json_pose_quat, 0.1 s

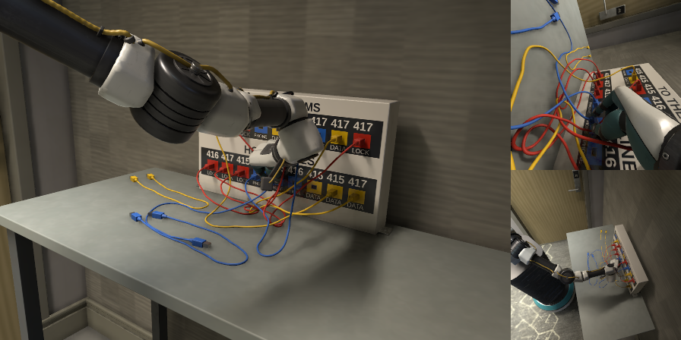R 492 -619 935, 63 -24 -74, 57 79 23, 0, tips 7 36 124, 17 57 127, 6 45 63, -10 43 56, -22 42 51. Base. Camera -468 -548 1219, 97 -3 -26, -3 -100 3
{"arm": {"position": [0.492, -0.619, 0.935], "rotation": [0.360, 0.326, 0.874, -0.003], "gripper": 0.000, "thumb": [0.007, 0.036, 0.124], "index": [0.017, 0.057, 0.127], "middle": [0.006, 0.045, 0.063], "ring": [-0.010, 0.043, 0.056], "little": [-0.022, 0.042, 0.051]}, "base": [0.000, 0.000, 0.000]}

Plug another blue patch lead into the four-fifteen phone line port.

{"arm": {"position": [0.490, -0.619, 0.935], "rotation": [0.360, 0.328, 0.874, -0.009], "thumb": [0.017, 0.057, 0.117], "index": [0.020, 0.030, 0.116], "little": [-0.021, 0.042, 0.051]}}
